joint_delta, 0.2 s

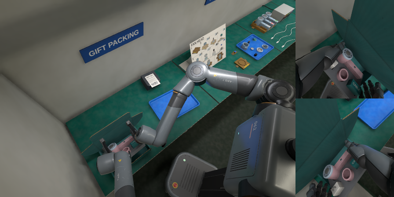R joints 82 21 -101 91 59 -61 -148, 574 117 965, 48 59 -65, -6 -72 -70, 28, tips 58 103 74, 33 143 97, 6 153 101, -22 144 97. L joints 89 61 -117 99 102 -30 107, 591 165 968, -15 -74 -66, -50 -52 70, 28, tips 58 -103 74, 33 -143 96, 6 -153 101, -22 -144 97. Torso joints 789. Base. Camera 383 272 1838, 21 -45 -87, -89 -46 2

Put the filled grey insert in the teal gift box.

R497498503498486511512499t500500500i500499501m500499500r502483515 L494499510502516502492501i500500500m500500500r502516515 B500500500
